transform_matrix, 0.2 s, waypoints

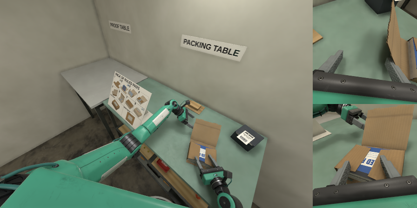R 421 -191 943, 91 32 -27, 34 -94 0, 70. L 666 -140 945, -6 -81 -58, -100 0 10, 100. Base. Camera 133 17 1592, 71 15 -69, 21 -98 0
right matrix: 0.257 0.337 0.906 0.421 0.091 -0.942 0.324 -0.191 0.962 -0.001 -0.272 0.943; gripper: 0.070
left matrix: 0.080 -0.995 -0.056 0.666 -0.581 -0.001 -0.814 -0.140 0.810 0.098 -0.578 0.945; gripper: 0.100
base: 0.000 0.000 0.000

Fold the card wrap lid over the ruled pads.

right matrix: 0.279 0.342 0.898 0.421 0.098 -0.940 0.327 -0.191 0.955 -0.003 -0.295 0.936
left matrix: 0.090 -0.991 -0.102 0.645 -0.585 0.030 -0.811 -0.139 0.806 0.132 -0.577 0.968
